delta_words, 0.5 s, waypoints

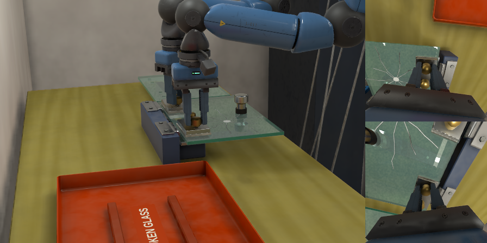R -25 363 1377, 0 100 0, -74 0 -67, 25. L 18 362 1192, 0 100 0, -99 0 -12, 25. Base. Camera 454, -1 30 96, 100 3 0

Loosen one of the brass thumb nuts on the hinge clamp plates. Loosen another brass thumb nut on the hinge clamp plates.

R right 2 ccw 64 close 12 L right 1 ccw 63 close 12 B500500500
